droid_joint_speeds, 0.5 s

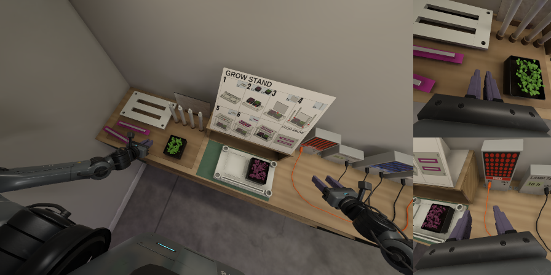R joints 73 95 -112 117 -8 -8 -103, 437 -428 205, 66 24 -71, 34 -94 0, 50. L joints -27 79 -35 117 18 -30 -108, 355 410 93, 68 1 -73, 1 -100 0, 12. Torso joints 768. Base. Head 20 69. Camera 213 19 853, 34 12 -93, 34 -94 0

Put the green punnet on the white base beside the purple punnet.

[0.00, 0.00, 0.00, 0.00, 0.00, 0.00, 0.00, 0.47, 0.00, -0.36, 0.00, 0.18, 0.18, -0.36, -0.38, 0.87, -0.001, 0.000, 0.000, 0.000, 0.00, 0.00]
